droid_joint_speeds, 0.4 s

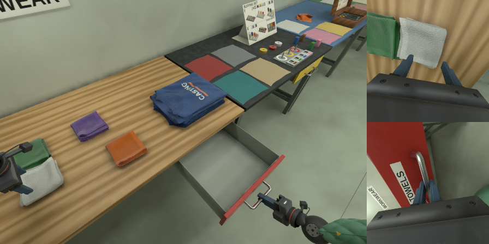R joints 25 79 -94 121 -85 -29 43, 409 -342 686, 68 56 -47, -36 -30 -88, 12. L joints 100 107 -125 138 60 -73 -13, 392 546 898, 12 10 -99, -76 -63 -16, 72. Torso joints 735. Base. Head 0 48. Camera 133 1 1493, 67 0 -75, 0 -100 0

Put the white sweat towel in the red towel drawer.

[-0.01, 0.01, -0.01, 0.00, -0.04, -0.01, 0.03, 1.00, -0.35, -0.16, 0.02, 0.05, -0.38, 0.21, 0.37, 0.35, 0.001, 0.000, 0.000, 0.000, 0.00, 0.00]
